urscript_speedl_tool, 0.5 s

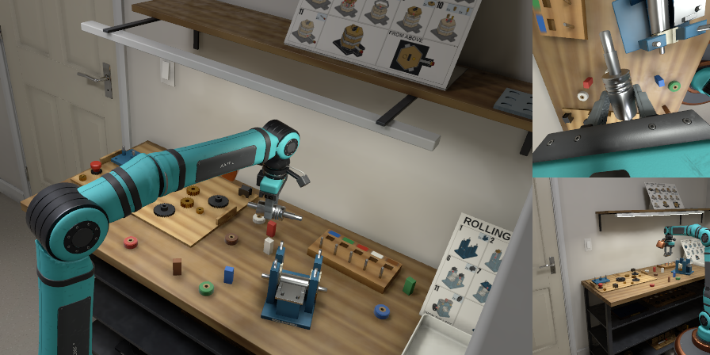R 87 815 1136, 1 100 4, -31 4 -95, 41. Base. Camera 1014, 5 53 85, 100 -9 0

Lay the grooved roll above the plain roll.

speedl(in_tool([0.176, 0.168, 0.013, -0.05, 0.00, -0.13]), a=5)
rq_move(182)
set_base([0.000, 0.000, 0.000])
